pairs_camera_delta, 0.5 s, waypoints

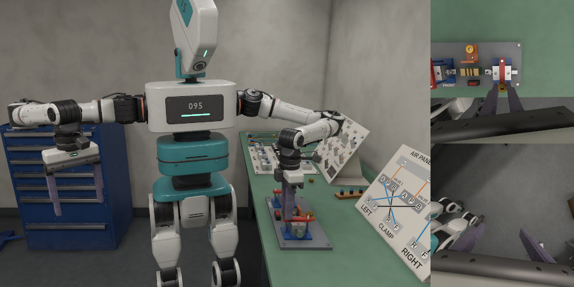R -378 168 820, 1 96 29, -77 19 -60, 100. L 238 233 977, 2 96 29, 11 29 -95, 23. Base. Camera 602, -2 -96 -29

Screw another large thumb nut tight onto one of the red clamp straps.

R: position x=+0 y=+0 z=+0 | L: position x=-2 y=+2 z=+0 rotation rx=+1.2 ry=+62.4 rz=+19.2 grip=-11 | base forward=+0 left=+0 turn_left=+0.0
